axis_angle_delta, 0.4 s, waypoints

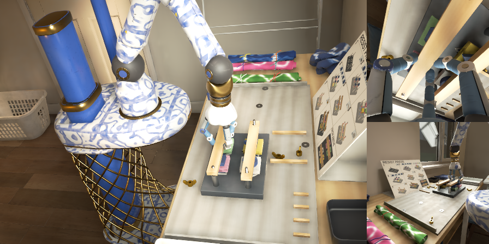R 390 -181 104, -8 0 -100, 100 -2 -8, 27, tips 0 -28 147, 13 13 143, -13 13 143. Base. Camera 604 -1027 830, -29 76 -58, 96 23 -18

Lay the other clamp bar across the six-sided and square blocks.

position: 0.0 0.1 -1.1; rotation: -0.15 -0.97 -0.21 0.2; gripper: 1.2; thumb: 0.0 1.5 -0.5; index: -0.6 -0.8 -0.4; middle: 0.6 -0.8 -0.4
base: 0.0 0.0 0.0
